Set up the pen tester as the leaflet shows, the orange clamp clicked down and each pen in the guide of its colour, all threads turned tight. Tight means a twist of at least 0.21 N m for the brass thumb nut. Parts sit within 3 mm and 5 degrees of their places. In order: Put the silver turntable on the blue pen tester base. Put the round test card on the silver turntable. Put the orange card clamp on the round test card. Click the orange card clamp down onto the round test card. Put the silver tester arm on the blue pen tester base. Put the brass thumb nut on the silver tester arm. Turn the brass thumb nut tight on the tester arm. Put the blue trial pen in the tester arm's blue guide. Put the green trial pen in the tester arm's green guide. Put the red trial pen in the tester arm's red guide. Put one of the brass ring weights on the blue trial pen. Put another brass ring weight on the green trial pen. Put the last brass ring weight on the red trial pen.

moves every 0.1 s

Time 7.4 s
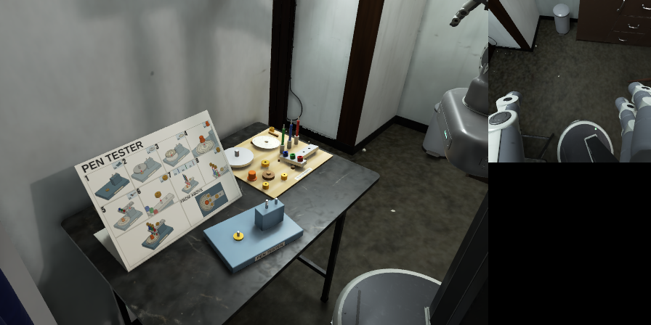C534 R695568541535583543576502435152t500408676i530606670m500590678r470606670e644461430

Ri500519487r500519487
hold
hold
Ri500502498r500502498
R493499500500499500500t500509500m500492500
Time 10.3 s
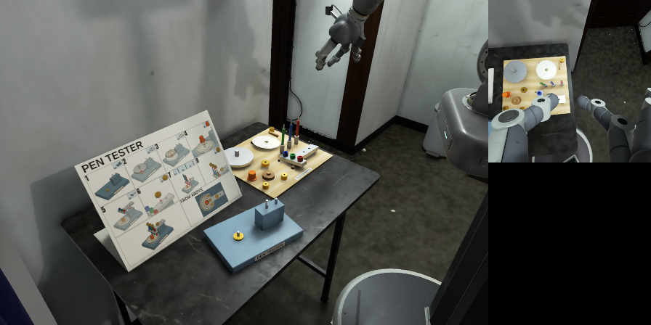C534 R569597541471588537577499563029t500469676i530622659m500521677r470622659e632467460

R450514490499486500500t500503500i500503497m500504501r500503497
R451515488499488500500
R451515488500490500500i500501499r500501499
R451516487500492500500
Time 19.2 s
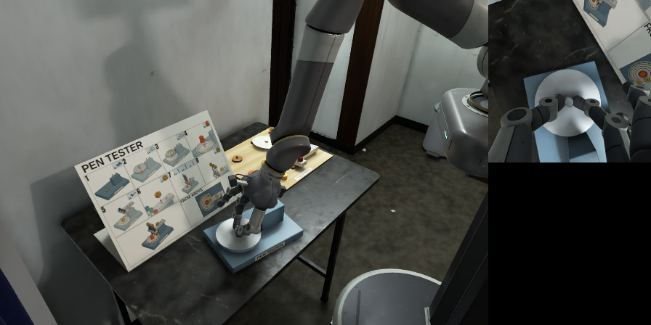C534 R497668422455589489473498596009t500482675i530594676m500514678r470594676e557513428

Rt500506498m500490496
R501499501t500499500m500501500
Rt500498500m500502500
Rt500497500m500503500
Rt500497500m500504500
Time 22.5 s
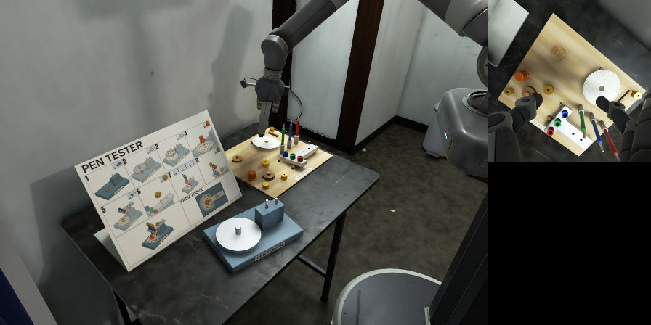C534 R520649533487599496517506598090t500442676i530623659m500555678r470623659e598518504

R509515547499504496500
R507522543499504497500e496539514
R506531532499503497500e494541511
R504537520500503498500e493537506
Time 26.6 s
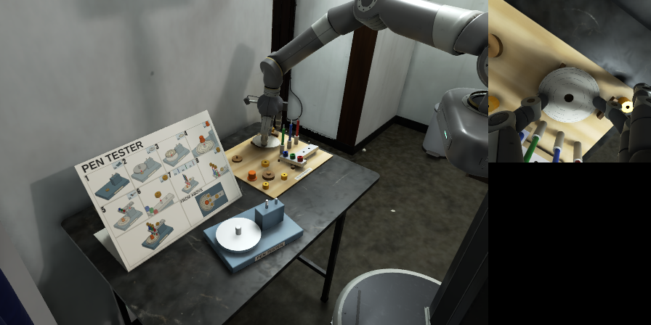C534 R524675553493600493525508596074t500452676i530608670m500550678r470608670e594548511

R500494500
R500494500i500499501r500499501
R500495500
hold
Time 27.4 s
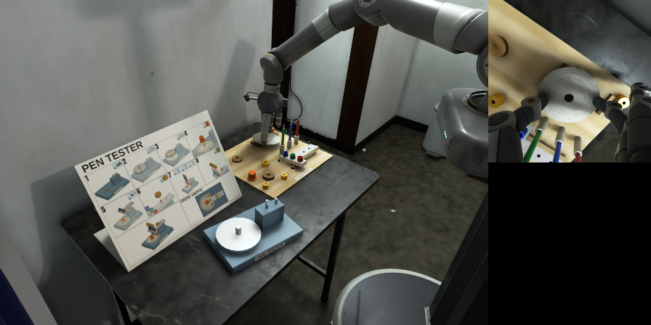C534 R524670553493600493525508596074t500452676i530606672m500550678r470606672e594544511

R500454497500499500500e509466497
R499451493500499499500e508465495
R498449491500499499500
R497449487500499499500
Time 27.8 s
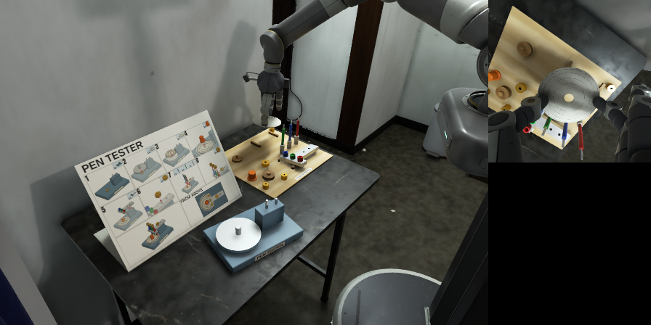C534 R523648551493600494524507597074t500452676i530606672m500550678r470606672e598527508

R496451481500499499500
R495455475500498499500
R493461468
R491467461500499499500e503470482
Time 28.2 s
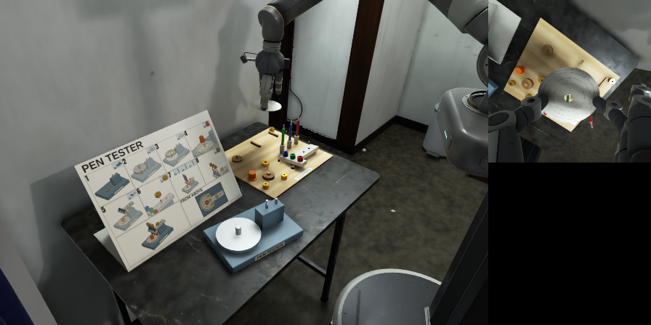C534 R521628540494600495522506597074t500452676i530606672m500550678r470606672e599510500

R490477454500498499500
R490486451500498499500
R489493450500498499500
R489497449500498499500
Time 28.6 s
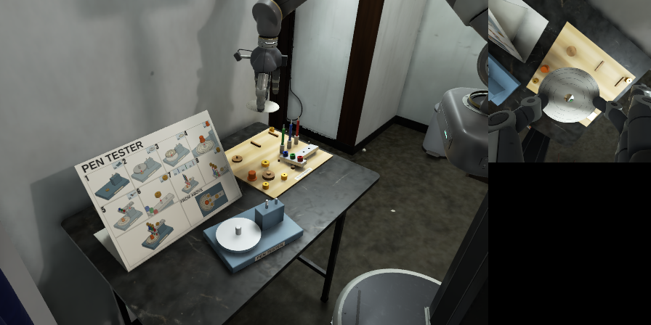C534 R517621519495600496519505598074t500452676i530606672m500550678r470606672e598500491

R489500449501498499500e491489482
R490500449
R490500449500499499500
R489500448500498499500
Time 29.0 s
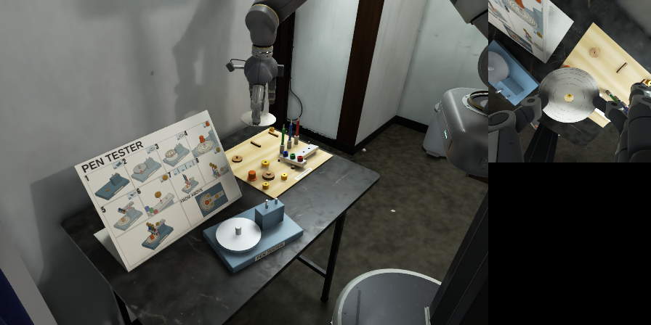C534 R512621496496600497517504598074t500452676i530606672m500550678r470606672e593495482

R489500448500498500500
R490500448500498500500e488495481
R489499449501498499500e487497481
R489500449501498499500e486498479
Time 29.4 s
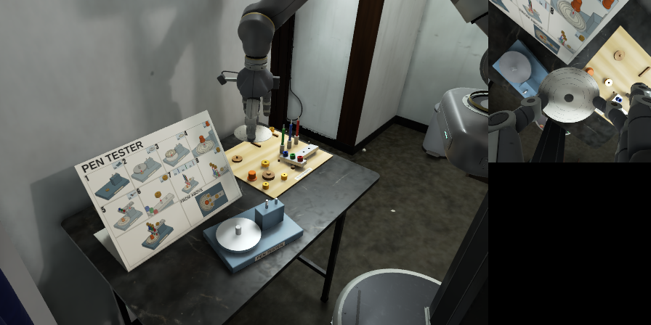C534 R507621473497600498514502599074t500452676i530606672m500550678r470606672e587492473

R489501448e486499478
R490501448500498500500e485500478
R490503449e484503479
R489508450500499499500e481506479
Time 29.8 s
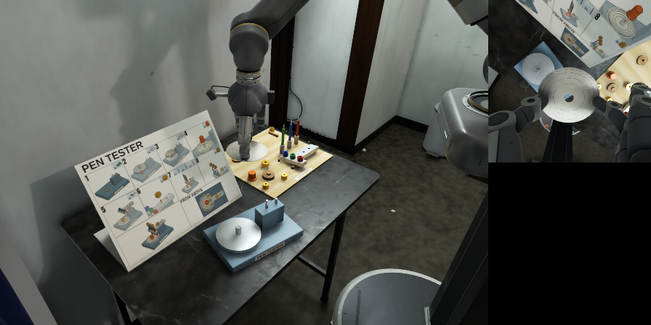C534 R502622449498600499512502599074t500452676i530606672m500550678r470606672e581492463

R490516452501499499500e478511479
R491523456501498500500
R492532463
R493540470500499500500
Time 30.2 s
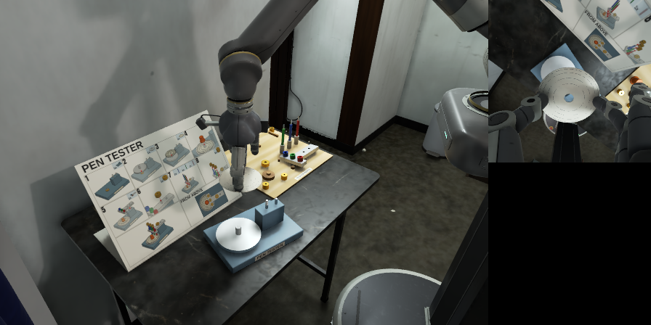C534 R498632430499600500510500600074t500452676i530606672m500550678r470606672e570499454

R495545478501499500500
R497546486501499500500e478530491
R499541492
R500534497
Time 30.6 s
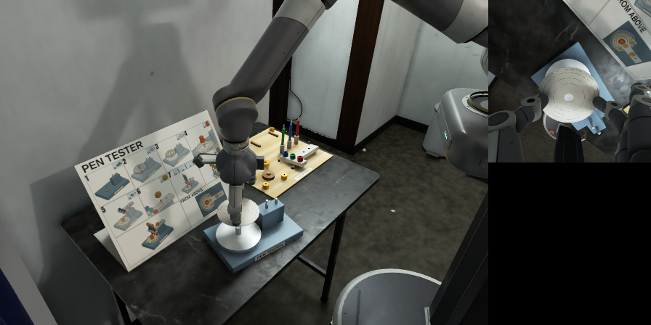C534 R496652423501600501508499600074t500452676i530606672m500550678r470606672e560512449

R500527499
R500522500500499501500
R500513500
hold
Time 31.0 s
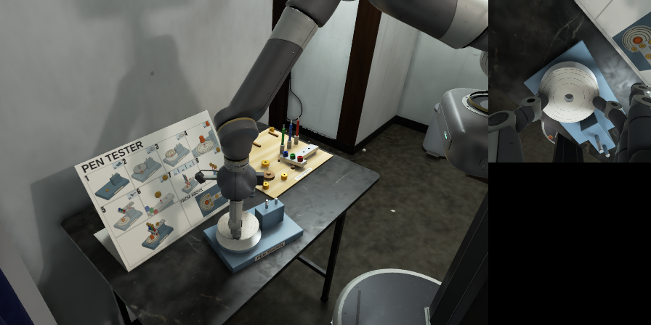C534 R496662422500600501508499600074t500452676i530606672m500550678r470606672e556519448

hold
hold
hold
hold
R501505501
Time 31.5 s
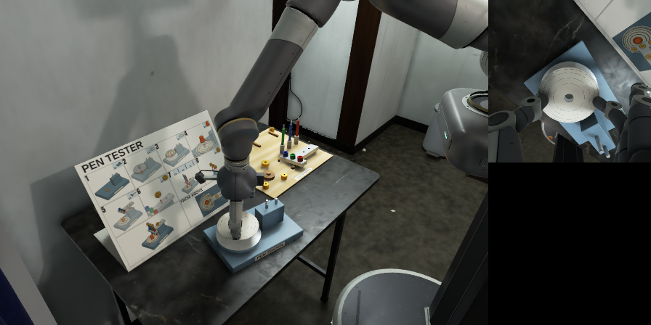C534 R496662422499600501508499600074t500452676i530606672m500550678r470606672e556518448

R501510501
R500512500
R499511500
R500511500
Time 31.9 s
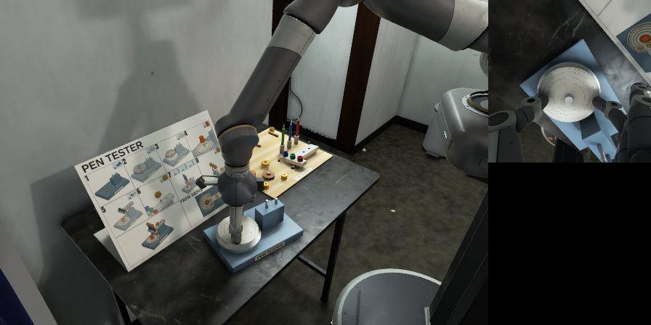C534 R496667422500600501508499600074t500452676i530606672m500550678r470606672e555522447

R500510500
R500506500
hold
hold
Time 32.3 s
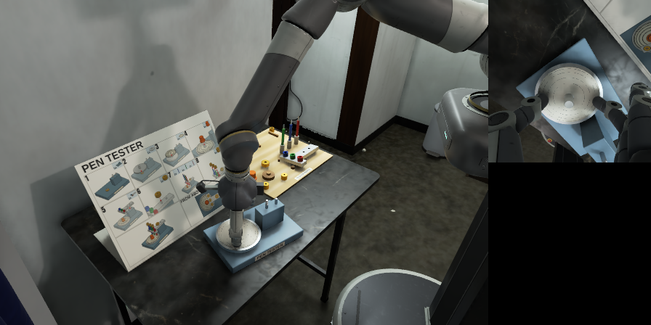C534 R496669422500600501508499600074t500452676i530606672m500550678r470606672e554524447

Rt500504500i500502498r500502498
R500499500t500499500i500505496m500499500r500505496
Rt500489500i500515489m500507500r500515489
Rt500483500i500515489m500513500r500515489
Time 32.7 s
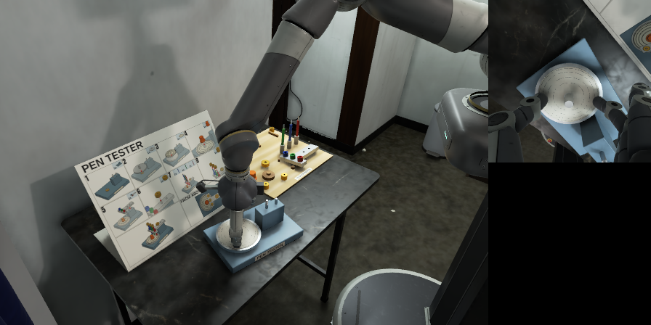C534 R496669422499600501508499600081t500448676i530611668m500552678r470611668e554524447

Rt500484500i500513490m500513500r500513490
Ri500506495r500506495
Ri500507494r500507494
Ri500506495r500506495
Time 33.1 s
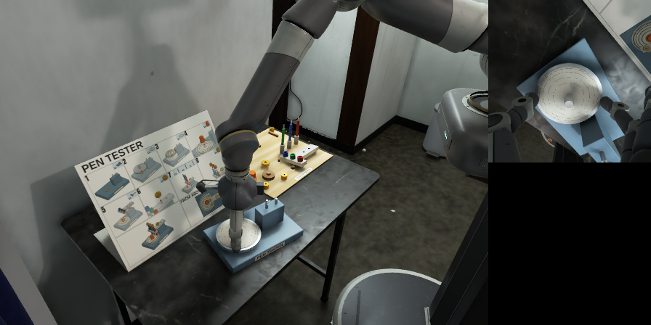C534 R496669422499600501508499600104t500436676i530622660m500563678r470622660e554524447

R500498500
R500487501e504492505
R501476504500501500500t500506500m500496500e509483507
R504472517500503503500t500513500m500488500e514475511
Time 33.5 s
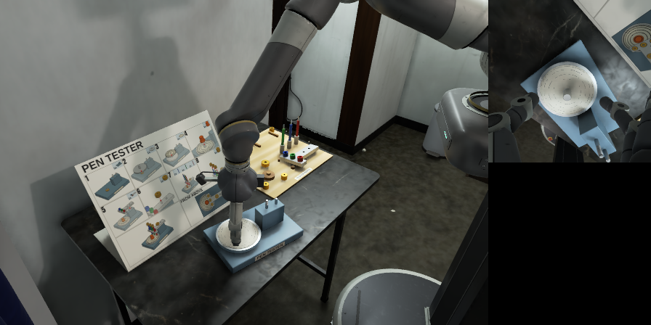C534 R496662424498600501509499600100t500438676i530625657m500561678r470625657e556520448

R506475532500505505500m500488500
R508484544501507507500m500488500
R510493549501508508500m500488500
R510498549501509509500t500503500m500488500
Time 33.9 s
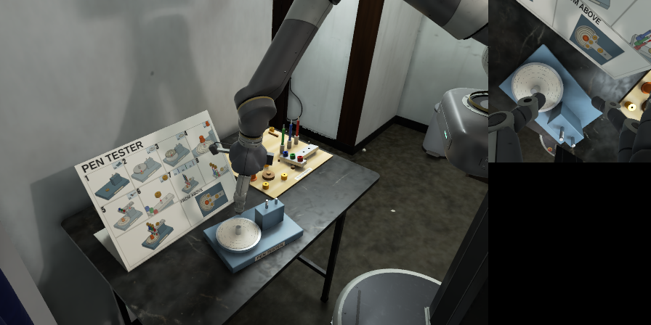C534 R500656443487599503520500598075t500447676i530625657m500546678r470625657e564508455

R509500550502509510500t500507500m500488500
R510500551503510510500t500511500m500488500e508487497
R510500550504510510500t500512500m500489500e503489488
R509501550504510510500t500512500m500495500e497493476
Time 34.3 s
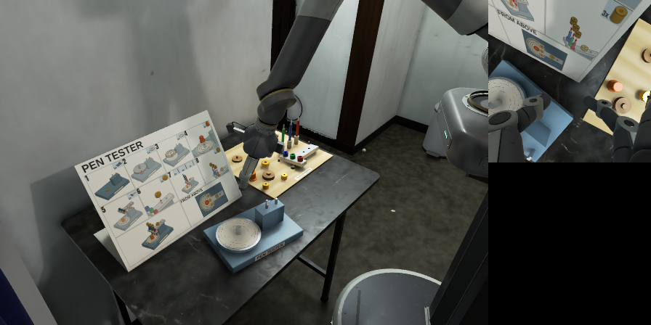C534 R504656466473596510534500594051t500458676i530625657m500532678r470625657e568502455

R509502549504510509500t500512500m500496500e491500468
R509503549504509509500t500503500i500499500m500494499r500499500e488507471
R508507548504508508500t500509498i500497503m500482495r500497503e485514478
R507518539504506506500t500502500i500500499m500498500r500500499e480525482
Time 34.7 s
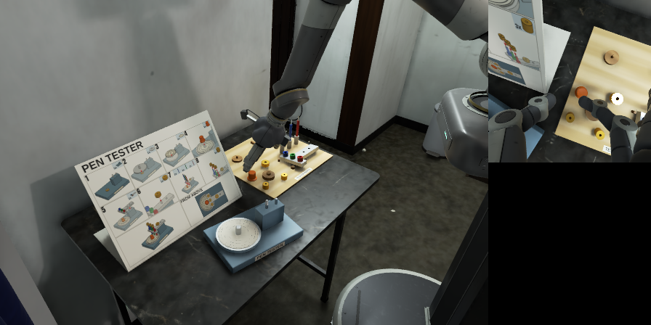C534 R508659488463591518546501589032t500466675i530624658m500522676r470624658e563505446

R504527528504505505500t500510498i500497503m500491497r500497503
R501528514t500501501i500501499m500509503r500501499
R501524503i500504496m500507502r500504496
R501515500t500498501i500504496r500504496
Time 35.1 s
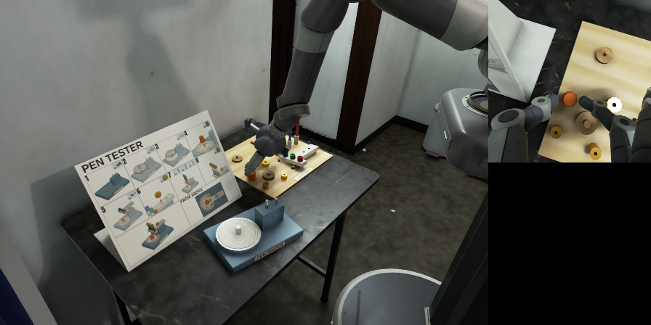C534 R509670493461589522549500587035t500469676i530622659m500527678r470622659e556517443

Ri500503497r500503497
Ri500504496r500504496
Ri500503497r500503497
R500501499
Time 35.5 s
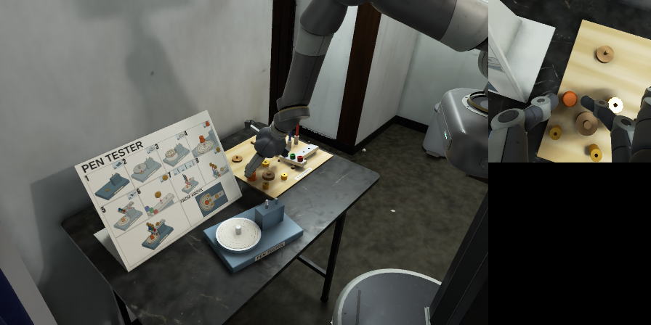C534 R509670493461589522549500587037t500469676i530621660m500529678r470621660e555519442

R500505500
R500510501
R500511502i500503497r500503497
R499509501t500504500i500504496m500495500r500504496
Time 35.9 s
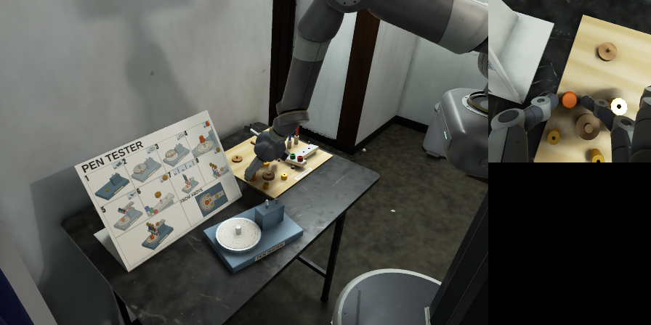C534 R509674494461589522549500587037t500469676i530620661m500529678r470620661e554522442

R500506500t500505500
R500503500t500505500m500494500r500505495
Rt500505500i500505495m500494500
R500501500t500505500m500494500
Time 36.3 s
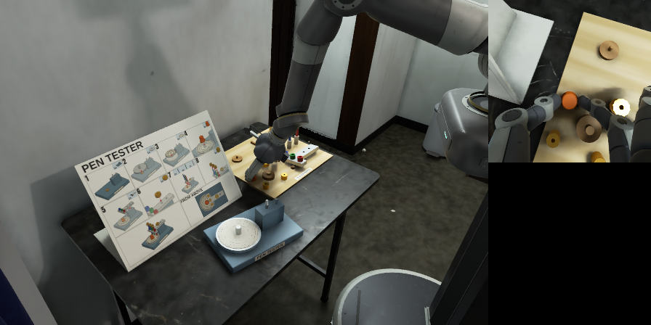C534 R509676494461589522549500587025t500474676i530619662m500522678r470619662e553524442

Rt500505500m500494500
Rt500502499m500496498
Rt500506497i500502498m500488495r500503498
Rt500511496i500499501m500481492r500499501
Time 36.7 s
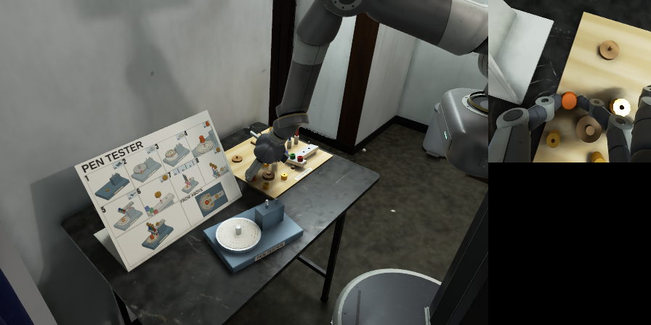C534 R509676494461589522549500587021t500476676i530618663m500520678r470620661e553524442

Rt500513495i500495504m500480492r500494504
R500498500i500494505r500491507
R500495500i500493505r500492506e500497495
R500486500500499500500t500513496i500494504r500492505e504489497
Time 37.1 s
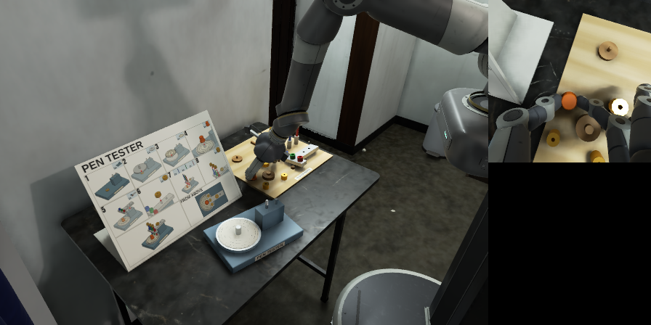C534 R509674494461589522549500587020t500476675i530610669m500519678r470612667e553523441

R500476497500497500500r500493504e510477502
R499465491500494500500r500494504
R498459483500491500500i500502498r500493504
R495464471500488500500
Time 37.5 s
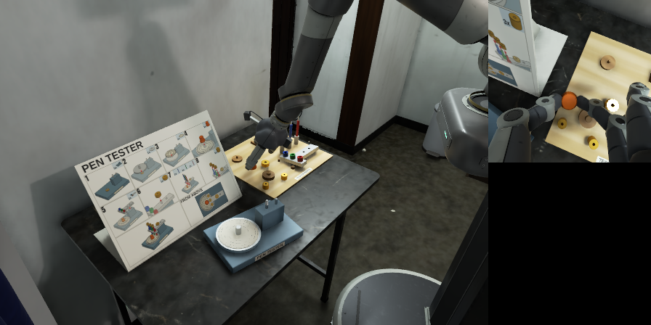C534 R508658488458589518539500592020t500476675i530603673m500520678r470603673e560509442

R493474460500486500500e515474487
R492485453500485500500r500497501e509484481
R492493450500484500500r500497501e505491481
R493497449499483500500r500497501e503494483
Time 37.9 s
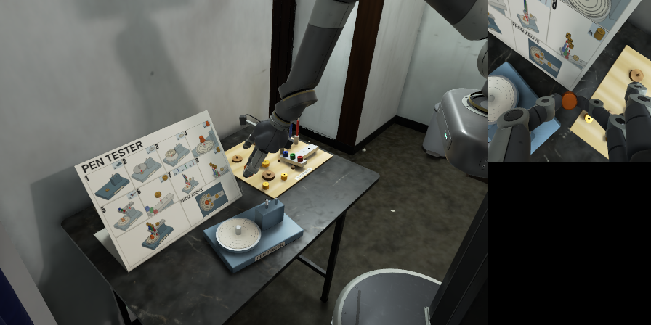C534 R504652466455589508516499599020t500476675i530602674m500520678r470598675e564501434

R492498449499483500500r500496502e502496484
R492500449500483500500e501498485
R492501450500484500500e500499485
R492502450499485499500e499502485
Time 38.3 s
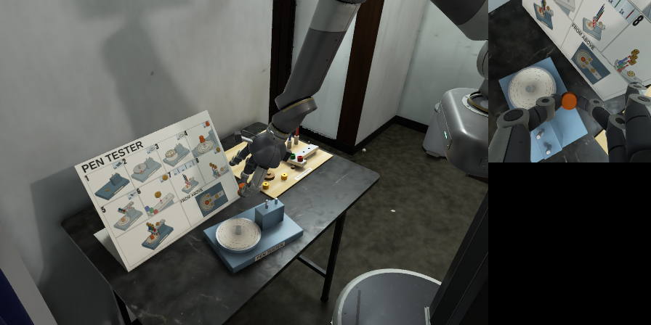C534 R500652443455589496491499600020t500476675i530602674m500520678r470595676e565500426

R492503450499486499500e499503484
R493506453500489500500e497506483
R494510460500491500500e495509483
R496515475e492514486
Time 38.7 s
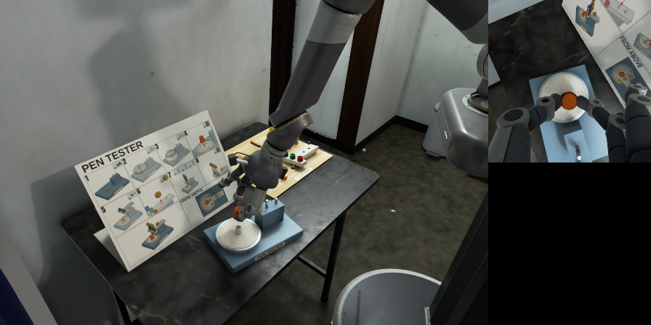C534 R497656424456589489475499597020t500476675i530602674m500520678r470595676e563502418

R498517489499498501500
R500511497
R500504500500499500500
hold
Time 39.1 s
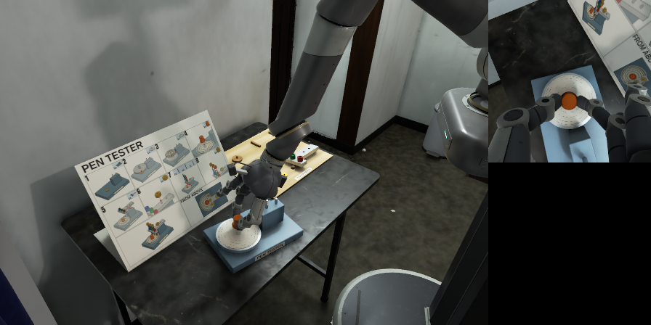C534 R497660422456589488473500596020t500476675i530602674m500520678r470595676e561507415

hold
hold
hold
R500503500500500501500
R500507501500500502500
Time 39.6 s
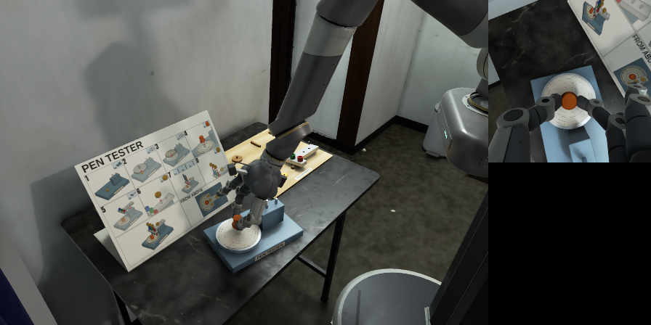C534 R497661422456589488473500596020t500476675i530602674m500520678r470595676e560507415

R500510501
R500511500
R500511500
R501511500
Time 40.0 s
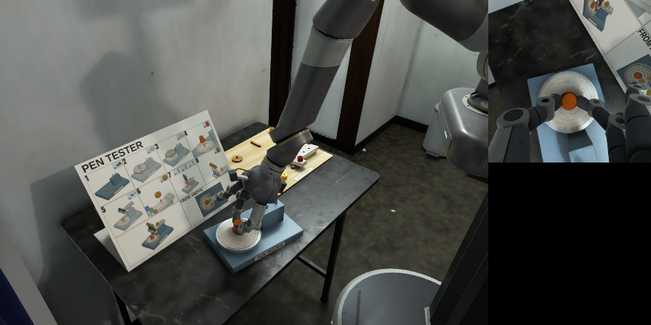C534 R497666423455588488473499596020t500476675i530602674m500519678r470595676e558512413

R500506500
hold
hold
Rt500510497i500505497m500486495
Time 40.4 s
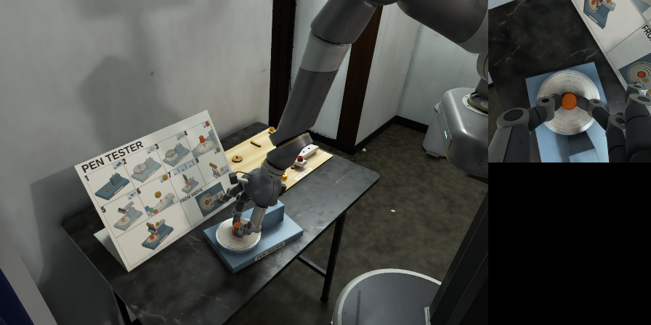C534 R497667422455588488473499596020t500476675i530602674m500519678r470595676e557513413

Rt500503499i500502499m500495499
Rt500499500i500501500m500501500
R500499500t500498500m500502500
Rt500497500m500503500
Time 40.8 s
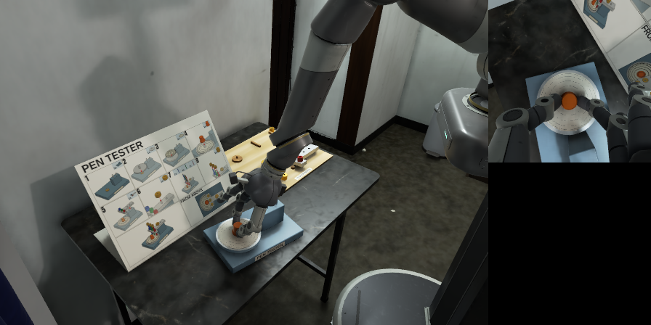C534 R497667422455588488473499596024t500475676i530602674m500522678r470595676e558513413

R500498500i500499501
R500495501t500498500i500503498m500502500r500505497e502496499
R501493501t500504500i500522484m500495500r500530480e504494499
R501491500i500522483r500529481e504492502
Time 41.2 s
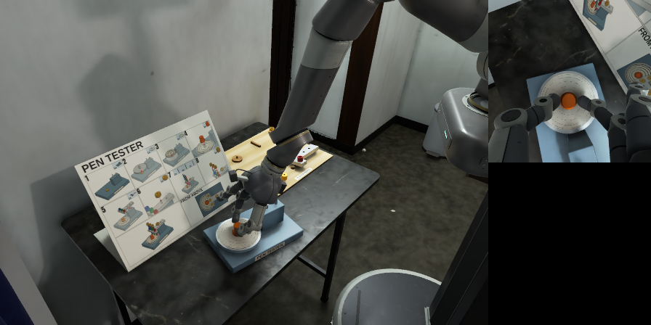C534 R497665423455588488473499596027t500473676i530605672m500523678r470603672e558512413

R500490500e504492504
R499493500t500505500m500496500e503494502
R500497500t500504500e501498501
Rt500503499i500504496m500494498
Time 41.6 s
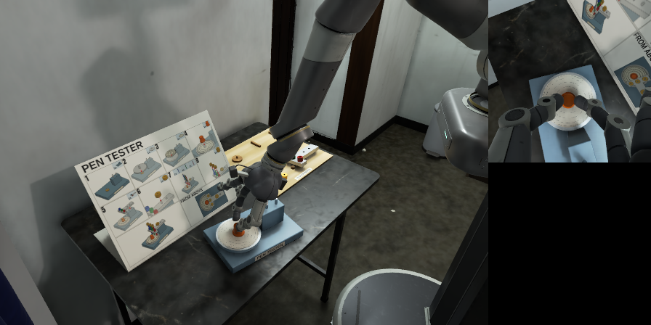C534 R497662423455588488473499596015t500479676i530620661m500517678r470624657e560509413

R500501500t500511496i500501499m500481492r500497503
R500505500t500502500i500504496m500496499r500500499
R500508500t500503499i500502498m500496499r500498502
R501512498t500498502i500505496m500508503r500502498
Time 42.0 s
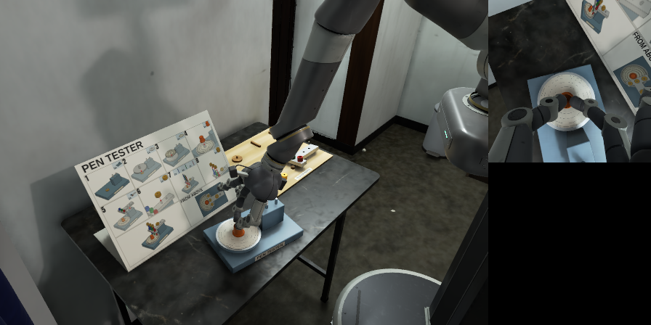C534 R497663423454588488473499596004t500484674i530619662m500511676r470623658e559510413

R500515499t500497502m500508503
R501518500m500508503
R501522501t500493504i500505496r500503497
R500523502t500491506m500505502
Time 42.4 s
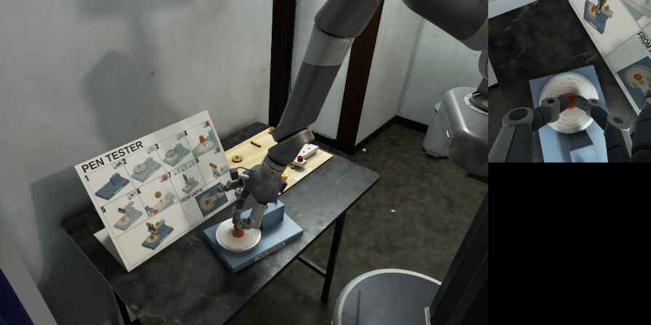C534 R497664422453587487473500596007t500487672i530623659m500517678r470622660e558511414

R500524502501501498500t500489507i500502498
R500523503t500488507
R500521503t500486508e494516489
R500515503t500485508m500502501
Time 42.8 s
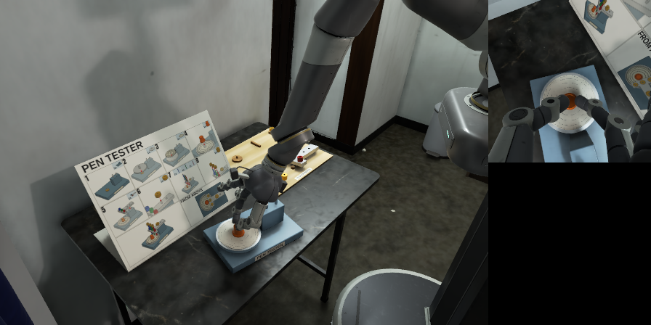C534 R497664422454587486473501596009t500487672i530625657m500519679r470623659e558511414

R500507503t500478508m500506500r500503497
R500502501t500472507m500507499
R500499499t500472505m500505499
R500498496t500475503
